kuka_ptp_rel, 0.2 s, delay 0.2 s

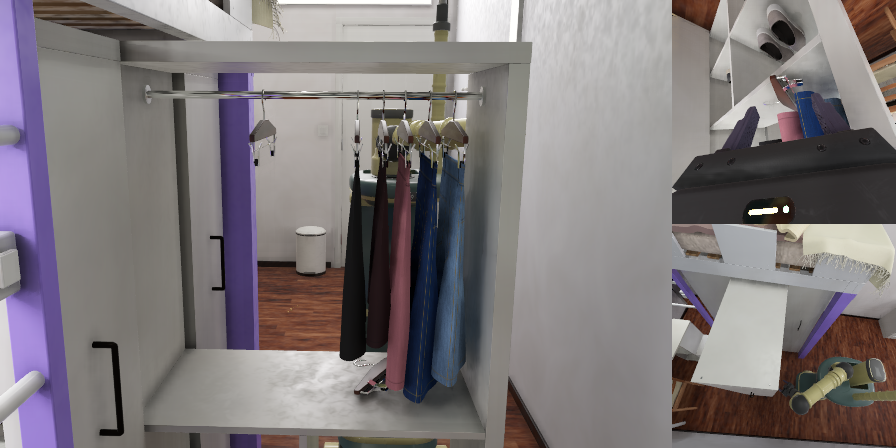R joints -37 76 -3 123 54 -50 26, 452 90 846, 56 -40 -72, 59 81 2, 74. Torso joints 848. Camera 1953 -125 1381, -98 -3 -20, -3 100 1

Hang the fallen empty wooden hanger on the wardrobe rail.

PTP_REL {A1 1.64, A2 0.43, A3 -0.45, A4 -0.15, A5 -2.64, A6 -0.08, A7 0.47}
